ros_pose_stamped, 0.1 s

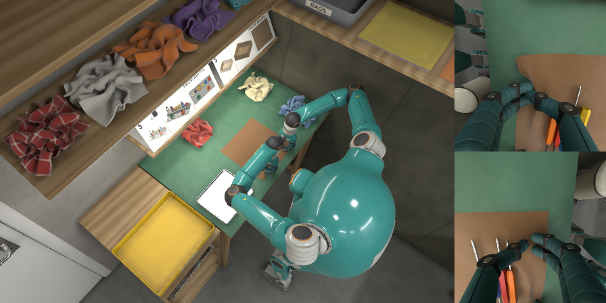R 354 -264 18, -1 0 -100, -100 0 1, 3, tips 0 -11 145, 12 10 147, -12 9 147. L 351 -103 15, 0 0 -100, 100 0 0, 0, tips 0 0 141, 12 -4 144, -12 -4 144. Base. Camera 65 607 1422, 31 -41 -86, -78 -62 1
right_pose: {position: {x: 0.3540, y: -0.2638, z: 0.0177}, orientation: {x: 0.708, y: -0.706, z: -0.003, w: 0.001}}
right_gripper: {position: 0.0033}
right_thumb: {thumb_x: 0.0000, thumb_y: -0.0109, thumb_z: 0.1452}
right_index: {index_x: 0.0115, index_y: 0.0095, index_z: 0.1466}
right_middle: {middle_x: -0.0115, middle_y: 0.0094, middle_z: 0.1466}
left_pose: {position: {x: 0.3506, y: -0.1028, z: 0.0149}, orientation: {x: -0.706, y: -0.709, z: 0.000, w: 0.000}}
left_gripper: {position: 0.0000}
left_thumb: {thumb_x: 0.0000, thumb_y: 0.0004, thumb_z: 0.1406}
left_index: {index_x: 0.0115, index_y: -0.0040, index_z: 0.1437}
left_middle: {middle_x: -0.0115, middle_y: -0.0043, middle_z: 0.1438}
base: {forward: 0.0000, left: 0.0000, turn_left: 0.000}

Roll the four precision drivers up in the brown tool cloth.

right_pose: {position: {x: 0.3528, y: -0.2633, z: 0.0198}, orientation: {x: 0.710, y: -0.705, z: -0.007, w: 0.003}}
right_gripper: {position: 0.0132}
right_thumb: {thumb_x: 0.0000, thumb_y: -0.0168, thumb_z: 0.1451}
right_index: {index_x: 0.0115, index_y: 0.0144, index_z: 0.1466}
right_middle: {middle_x: -0.0115, middle_y: 0.0148, middle_z: 0.1466}
left_pose: {position: {x: 0.3508, y: -0.1029, z: 0.0148}, orientation: {x: -0.706, y: -0.709, z: 0.000, w: 0.000}}
left_thumb: {thumb_x: 0.0000, thumb_y: -0.0088, thumb_z: 0.1357}
left_index: {index_x: 0.0115, index_y: 0.0051, index_z: 0.1395}
left_middle: {middle_x: -0.0115, middle_y: 0.0056, middle_z: 0.1398}
base: {forward: -0.0002, left: 0.0000, turn_left: 0.000}
